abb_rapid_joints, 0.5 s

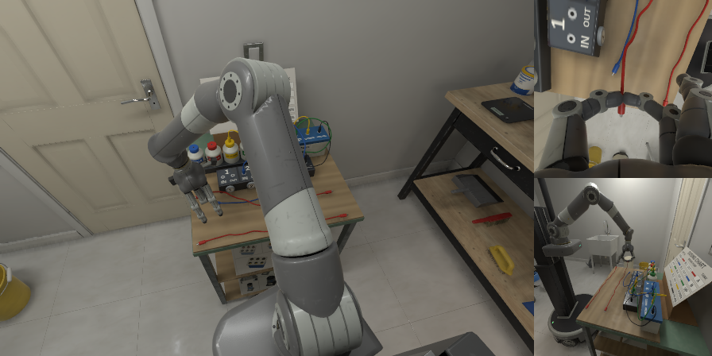R joints 12 49 32 97 149 -61 67, 620 63 882, -1 -21 -98, -100 9 -1, 0, tips 0 -12 158, 30 96 176, 0 9 161, -30 95 176. Torso joints 800. Base. Head -28 50. Camera 8 121 1665, 57 -30 -77, -46 -89 0
MoveAbsJ [11.9,49.5,32.4,97.0,149.5,-61.5,67.1], vmax, fine, tool0;
g_MoveTo 0.0;
Set_thumb [0.0,-12.0,158.4];
Set_index [30.3,95.6,175.8];
Set_middle [0.0,8.7,160.6];
Set_ring [-30.3,94.7,176.2];
Set_torso [800.2];
Set_base [0.0,0.0,0.0];
Set_head [-27.5,50.3];

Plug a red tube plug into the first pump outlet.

MoveAbsJ [-7.1,55.3,17.0,88.4,139.7,-84.5,78.1], vmax, fine, tool0;
Set_thumb [0.0,3.7,148.1];
Set_index [30.3,96.0,175.6];
Set_middle [0.0,-15.3,143.2];
Set_ring [-30.3,95.2,175.6];
